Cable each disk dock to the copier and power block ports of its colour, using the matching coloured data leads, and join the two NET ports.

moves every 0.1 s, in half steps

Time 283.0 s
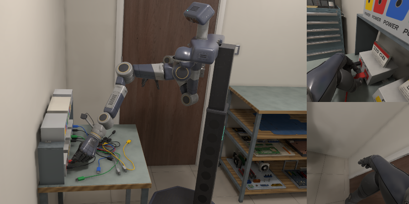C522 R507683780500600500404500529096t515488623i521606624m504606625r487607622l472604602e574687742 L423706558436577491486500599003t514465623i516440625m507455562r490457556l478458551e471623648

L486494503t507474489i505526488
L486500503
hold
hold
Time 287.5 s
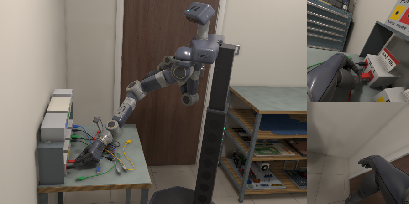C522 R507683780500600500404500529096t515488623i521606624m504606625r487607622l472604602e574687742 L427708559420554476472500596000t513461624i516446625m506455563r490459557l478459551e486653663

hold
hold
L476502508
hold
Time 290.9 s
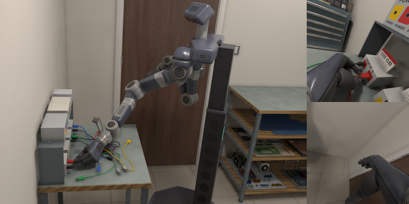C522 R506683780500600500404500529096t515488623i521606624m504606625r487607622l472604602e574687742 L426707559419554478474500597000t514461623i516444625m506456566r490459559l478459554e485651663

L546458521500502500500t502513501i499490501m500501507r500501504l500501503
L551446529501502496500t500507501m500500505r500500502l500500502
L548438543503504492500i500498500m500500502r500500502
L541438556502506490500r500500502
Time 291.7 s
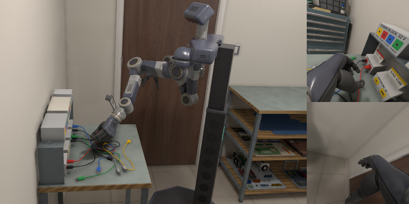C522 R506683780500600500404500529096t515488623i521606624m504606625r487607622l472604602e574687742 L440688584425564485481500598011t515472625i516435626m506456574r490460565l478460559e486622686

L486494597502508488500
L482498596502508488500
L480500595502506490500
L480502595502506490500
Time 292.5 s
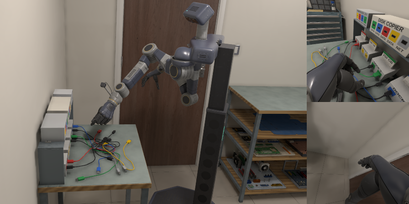C522 R507683780500600500404500529096t515488623i521606624m504606625r487607622l472604602e574687742 L432689628436577494491500600011t515472625i516435626m506456574r490460566l479461560e505605704

L484522579502506490500e519500511
L486524567502508488500e511502506
L490520550502506490500e502502501
L494516534500504494500
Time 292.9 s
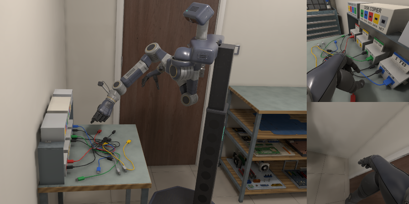C522 R507683780500600500404500529096t515488623i521606624m504606625r487607622l472604602e574687742 L429694644443582498496500600011t515472625i516435626m506456574r490460566l479461560e509605706

L498508516
hold
L503500499
hold
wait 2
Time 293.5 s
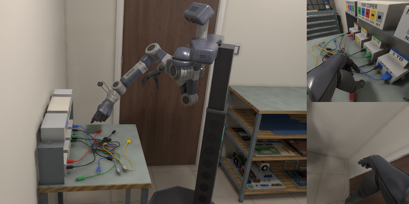C522 R507683780500600500404500529096t515488623i521606624m504606625r487607622l472604602e574687742 L429695646444583498497500600011t515472625i516435626m506456574r490460566l479461560e509606706

L500500496
hold
hold
hold
L505498493
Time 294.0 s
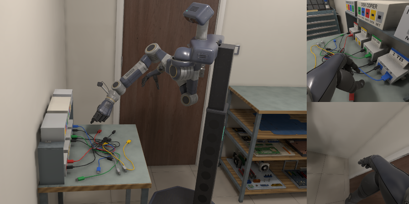C522 R506683780500600500404500529096t515488623i521606624m504606625r487607622l472604602e574687742 L428695646444582498497500600011t515472625i516435626m506456574r490460566l479461560e509606706

L506496489500502500500
L507496486500512500500
L508496484500524500500
L507494481500532500500
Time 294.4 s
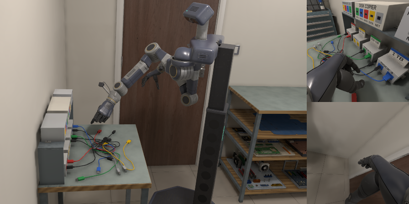C522 R506683780500600500404500529096t515488623i521606624m504606625r487607622l472604602e574687742 L430695644444583503506500600011t515472625i516435626m506456574r490460566l479461560e508605706

L508494479501536498500
L508494477501538498500
L509494476500538500500
L512492474500536500500
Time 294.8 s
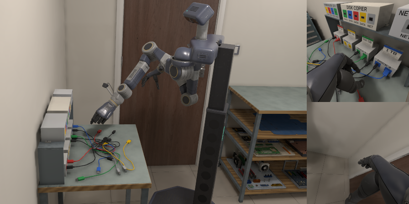C522 R507683780500600500404500529096t515488623i521606624m504606625r487607622l472604602e574687742 L431694640448583519534500594011t515472625i516435626m506456574r490460566l479461560e503604702

L512492473500536500500
L512494473500538500500
L513496471500538500500
L514498469500536500500
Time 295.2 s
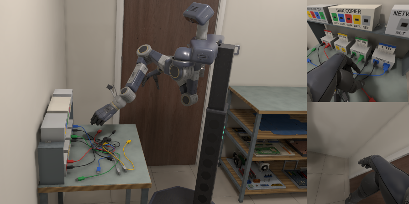C522 R507683780500600500404500529096t515488623i521606624m504606625r487607622l472604602e574687742 L434692634456584532560500580011t515472625i516435626m506456574r490460566l479461560e495608697

L514498469500536500500
L514500469500538500500e453538449
L514502469500538500500e454538445
L514502469500538500500e458540440
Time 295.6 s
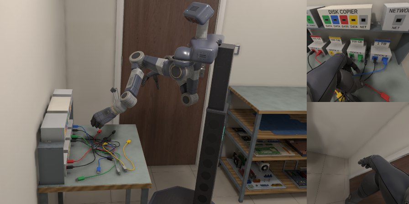C522 R506683780500600500404500529096t515488623i521606624m504606625r487607622l472604602e574687742 L437693628466584542578500563011t515472625i516435626m506456574r490460566l479461560e486617686

L515504471500538500500
L514506473500536500500
L513506475500536500500
L511506476500538500500
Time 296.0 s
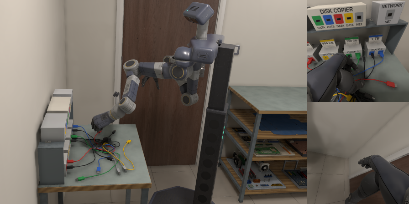C522 R506683780500600500404500529096t515488623i521606624m504606625r487607622l472604602e574687742 L441694622481584550594500535011t515472625i516435626m506456574r490460566l479461560e479627673

L510508478500538500500e482530440
L509508482500536500500
L508506484500536500500
L507504486499536502500
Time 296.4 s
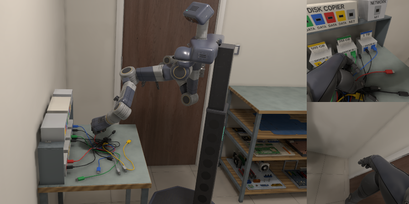C522 R506683780500600500404500529096t515488623i521606624m504606625r487607622l472604602e575686742 L443696617497585553600500507011t515472625i516435626m506456574r490460566l479461560e476633661

L506504485499536502500
L504504489500536500500e494514457
L505504491498534499500e497512463
L505502493499522502500e498506476
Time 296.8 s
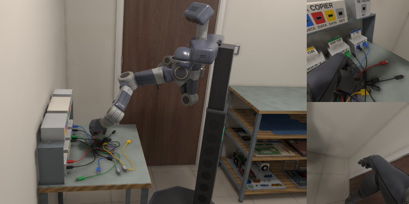C522 R506683780500600500404500529096t515488623i521606624m504606625r487607622l472604602e574687742 L444697615511585551598500479011t515472625i516435626m506456574r490460566l479461560e475637652

L505502493499510502500e499504485
hold
hold
hold
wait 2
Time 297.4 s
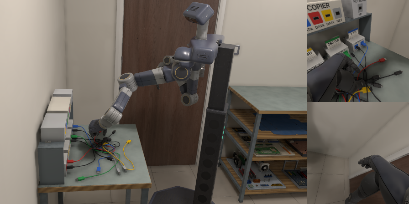C522 R506683780500600500404500529096t515488623i521606624m504606625r487607622l472604602e574687742 L445698614513585551597501475011t515472625i516435626m506456574r490460566l479461560e475638650

L503498503
hold
hold
hold
L504494506501500498500
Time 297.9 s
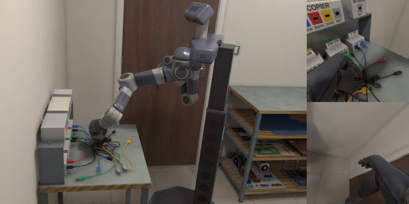C522 R506683780500600500404500529096t515488623i521606624m504606625r487607622l472604602e574687742 L445698614513585551597501475011t515472625i516435626m506456574r490460566l479461560e475638650

L510490514503500499500
L518490539505502498500
L523494564508504496500
L530500581510504497500e515496563
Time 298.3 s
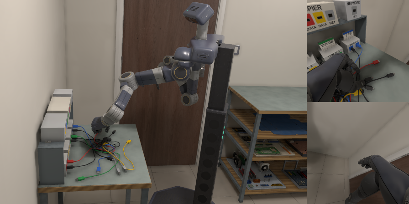C522 R506683780500600500404500529096t515488623i521606624m504606625r487607622l472604602e574687742 L447696620515584553597500474011t515472625i516435626m506456574r490460566l479461560e476638657

L534506587510504497500e519496564
L529520579510504497500e520502554
L524532562510504497500
L516534542510502497500
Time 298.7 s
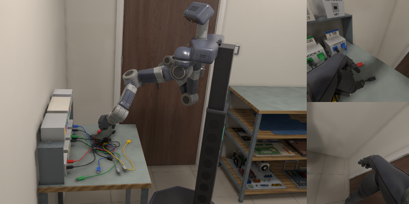C522 R507683780500600500404500529096t515488623i521606624m504606625r487607622l472604602e574686742 L453699638518579558596500471011t515472625i516435626m506456574r490460566l479461560e481638669

L508530524507502498500
L505518510504502500500
hold
hold
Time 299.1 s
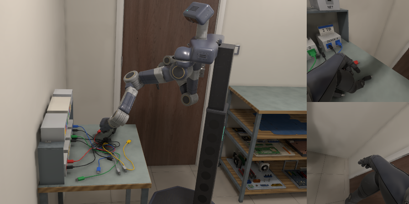C522 R506683780500600500404500529096t515488623i521606624m504606625r487607622l472604602e574686742 L455705643520576562595500470011t515472625i516435626m506456574r490460566l479461560e482640670

hold
hold
L506506513t500497499i499501499
L509516527t500498500i500502500
L510526529
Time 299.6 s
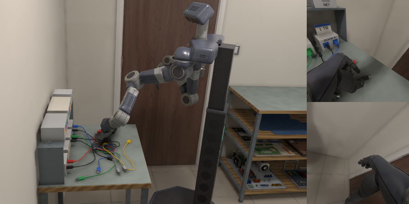C522 R506683780500600500404500529096t515488623i521606624m504606625r487607622l472604602e574686742 L456707647520576562595500470009t515470625i515436625m506456574r490460566l479461560e483641672

L510532525
L507530515e505506504
L504524506
L502512501
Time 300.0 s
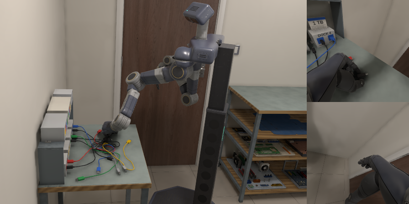C522 R506683780500600500404500529096t515488623i521606624m504606625r487607622l472604602e574687742 L457713650520576562595500470008t516470625i516437626m506456574r490460566l479461560e485643673

hold
L502502501t499500499
Lt498500499
Lt498495500i500504500
Lt499495500i500505500
Li500505500
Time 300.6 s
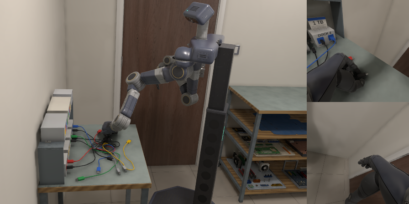C522 R507683780500600500404500529096t515488623i521606624m504606625r487607622l472604602e574687742 L457713650520576562595500470006t516469625i516439626m506456574r490460566l479461560e485643673

Lt499493499i501506500
Lt499493499i501506500
hold
Lt499495498i501505498l500500499
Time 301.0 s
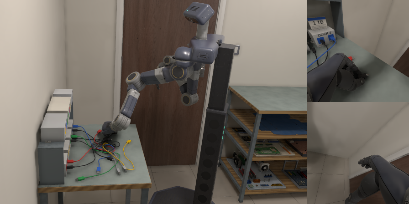C522 R506683780500600500404500529096t515488623i521606624m504606625r487607622l472604602e574687742 L457713650520576562595500470002t517467625i516443627m506456574r490460566l479461560e485643673

Lt499490496i501508496m500500497r500500498l500500498
Lt499488496i501510496r500500497l501500497
Lm500500497
Lm500500497r500500497l501500497
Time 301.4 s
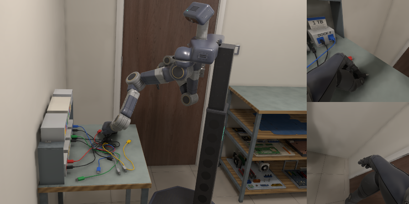C522 R507683780500600500404500529096t515488623i521606624m504606625r487607622l472604602e574687742 L457713650520576562595500470001t517467624i516444625m506456571r490460563l479461557e485643673

Lm500500497r500500497
Lm500500497l500500498
L501500498t500486496i502512496m500500497r500500497l500500498
L501494498t501479492i504518492m500500497l500500498
L500488496500498500500t501477492i504520491m500500497r500499497l500499498
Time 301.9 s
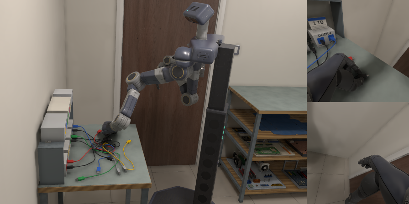C522 R506683780500600500404500529096t515488623i521606624m504606625r487607622l472604602e574687742 L457713650520576562595500470000t515465624i521444626m506456566r491460559l479461554e485643673

L501478492500490500500t501485495i501515494m500500497l500499498
L500470487500480500500t501490497i496509496m500500497
L497462484500470500500m500499498r499499499l500499499
L494456481499464502500t502490497r499499499l500499499
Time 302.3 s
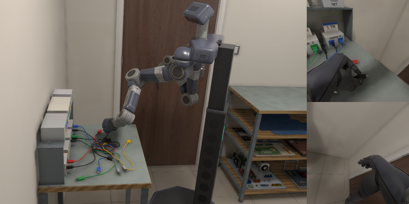C522 R506683780500600500404500529096t515488623i521606624m504606625r487607622l472604602e574687742 L456705647508576564599500488001t514465624i516443626m506456563r490459557l479460552e484638675

L494452476500464500500m500499499e488454510
L490452469502464501500e484452503
L487456461502464501500r500499499l500499499e487458501
L487462455500464500500e488464493
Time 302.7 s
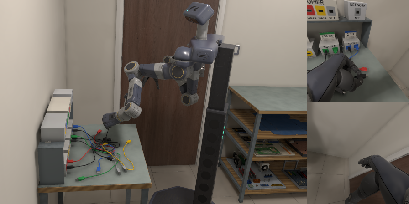C522 R506683780500600500404500529096t515488623i521606624m504606625r487607622l472604602e574687742 L452695640490576564599500516001t514465624i516443626m506455563r490458556l478458551e481629677

L486470450500464500500
L485476448500462500500
L484480445500462500500
L485482443500464500500e488472485
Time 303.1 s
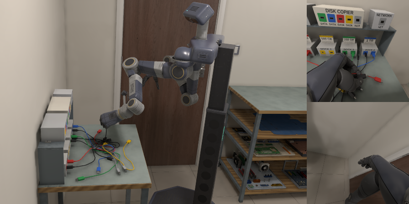C522 R506683780500600500404500529096t515488623i521606624m504606625r487607622l472604602e574687742 L448690627472576558590500544001t514465624i516443626m506455563r490458556l478458551e479622674

L487486444500464500500e490472488
L487490444500462500500e494476493
L485494443498462499500e496478494
L485496443498464499500t501489497i502512496r500499500e495478496
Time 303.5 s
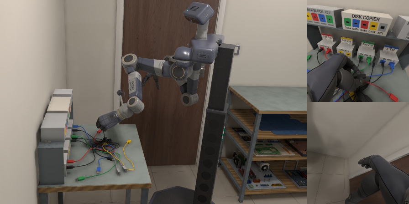C522 R506683780500600500404500529096t515488623i521606624m504606625r487607622l472604602e574686742 L444689616458576550576499565001t514465624i516443626m506455563r490458556l478458551e477617672

L487500444499464502500t501487496i502514495e495484496
L487504444499462502500t501489497i502512496e496486492
L487510444500462500500t501490497i502511496
L488514445500464500500t501489497i502512496
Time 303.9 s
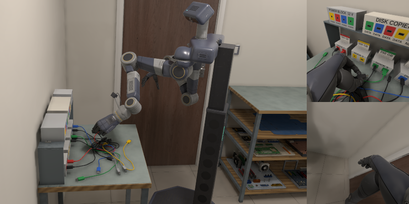C522 R506683780500600500404500529096t515488623i521606624m504606625r487607622l472604602e575686742 L439690601445576534552500585001t514465624i516443626m506455563r490457556l478458550e476614670

L488516446498464499500t501486496i502514495
L487518448498462499500t502484495i503516494e498494495
L487520448500462500500t502482494i503518493e495492490
L484520450500462500500t503480493i504520492
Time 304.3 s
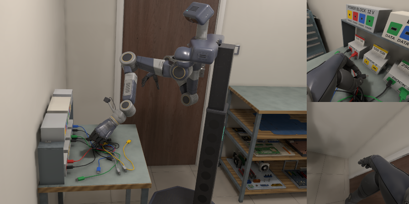C522 R506683780500600500404500529096t515488623i521606624m504606625r487607622l472604602e574687742 L436695588437576517525499597001t513465624i516444626m506455563r490457556l478458550e475613667

L481524453498462499500t503478491i504522490
L478530456498462499500
L474532467500462500500t504479492
L472532479500464500500
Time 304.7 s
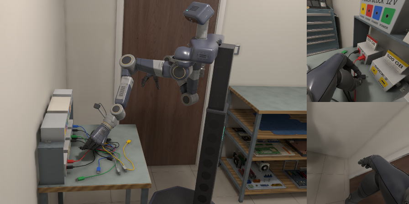C522 R506683780500600500404500529096t515488623i521606624m504606625r487607622l472604602e575686742 L430702579435576498497499600000t512464624i516444626m506455562r490457556l478458550e474617666

L473526488498464499500
L475520493498466499500t505482494i503518493
L478514496500478500500t505484495i503516494
L485508494t504490497i502510496
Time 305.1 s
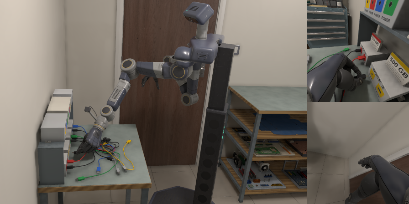C522 R506683780500600500404500529096t515488623i521606624m504606625r487607622l472604602e575686742 L424706577437576485477500597001t513465624i516444626m506455562r490457556l478458550e476623669

Li502510496
Lt502490497
L503498499
hold
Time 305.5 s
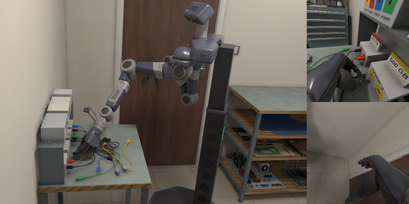C522 R506683780500600500404500529096t515488623i521606624m504606625r487607622l472604602e575686742 L423707577437576485477500597001t514465624i516443626m506455563r490457556l478458550e476624668

hold
hold
hold
hold
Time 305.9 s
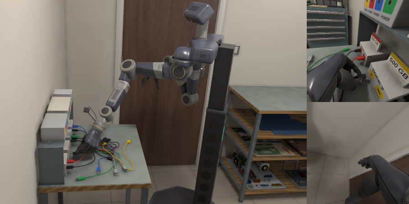C522 R506683780500600500404500529096t515488623i521606624m504606625r487607622l472604602e575686742 L423707577437576485477500597001t514465624i516443626m506455563r490457556l478458550e476624668

L493498502500488500500
L484498503500478500500
L486498503500484500500
L494498500t500491497i501510497
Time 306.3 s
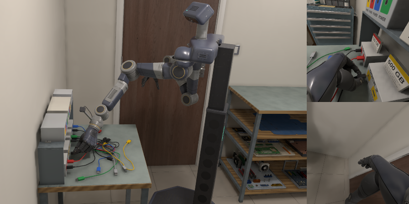C522 R506683780500600500404500529096t515488623i521606624m504606625r487607622l472604602e575686742 L421706577439576478466500594001t514465624i516443626m506455563r490457556l478458550e477625669

L496498499
L496498499
Lt502491498
L496500500t502490497i502511496
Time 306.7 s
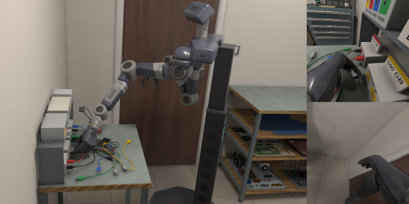C522 R507683780500600500404500529096t515488623i521606624m504606625r487607622l472604602e575686742 L420706577439576478466500594001t513465624i516443626m506455562r490457556l478458550e476625668

L494500500t502489497i502513496
L494498500t503487496i503515495
Lt503485495i503516494
Lt504483494i503518492
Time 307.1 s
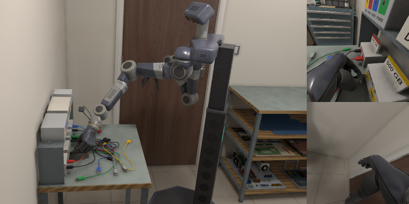C522 R507683780500600500404500529096t515488623i521606624m504606625r487607622l472604602e575686742 L420706576439576478466500594000t513464624i517443626m506455562r490457556l478458550e476625668

Lt504482493i503520491
Li503519492
Lt505478492i505523490l500500501
L495500502t506468485i506532482m500500501
L493500502t507467484i507533481
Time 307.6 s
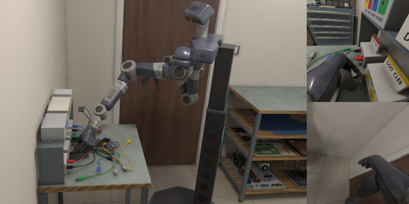C522 R507683780500600500404500529096t515488623i521606624m504606625r487607622l472604602e575686742 L420706577439576478466500594000t512464624i516444626m506455563r490457556l478458551e476625668

L490500503i507534481
L489500502l501500500
L486502503
hold
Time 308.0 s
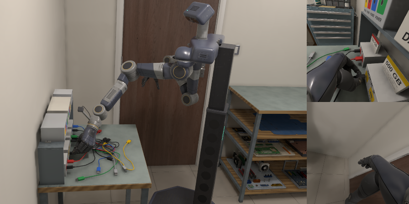C522 R507683780500600500404500529096t515488623i521606624m504606625r487607622l472604602e574686742 L419706576440577478466500594000t511463623i516443626m506455563r490457556l478458551e476626667

L486500503
hold
L485500505
hold
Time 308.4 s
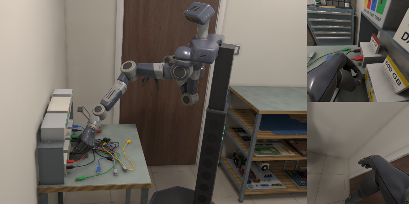C522 R507683780500600500404500529096t515488623i521606624m504606625r487607622l472604602e574686742 L419706576440577477465500594000t511462623i516443626m506455563r490457556l478458551e476626667

hold
L485500505t510466482i508538477m500500499
L485498505t510465482i508539476
L485500505t511465482
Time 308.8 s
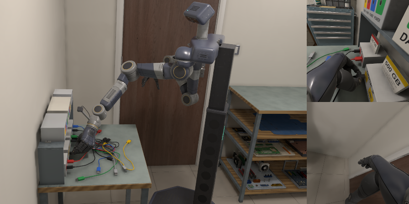C522 R507683780500600500404500529096t515488623i521606624m504606625r487607622l472604602e574686742 L419706576440577477465500594000t511462623i516443626m506455563r490457556l478458551e476626667

L485504505
L483506505
L483506506
L483502506
